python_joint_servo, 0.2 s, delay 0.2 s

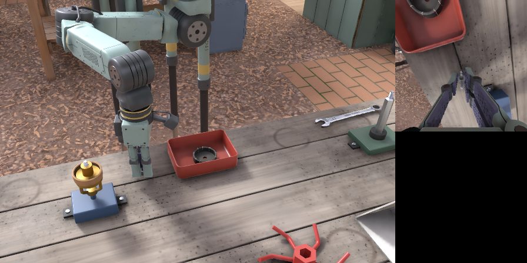R joints 93 102 -83 96 -77 95 -53, 600 -359 37, 0 0 -100, 85 -53 0, 14. Torso joints 605. Camera 1230 -616 648, -67 43 -61, 54 84 0
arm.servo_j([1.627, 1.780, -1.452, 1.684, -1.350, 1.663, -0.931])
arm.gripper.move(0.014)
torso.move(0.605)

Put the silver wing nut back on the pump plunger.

arm.servo_j([1.563, 1.870, -1.383, 1.424, -1.295, 1.792, -1.168])
arm.gripper.move(0.000)
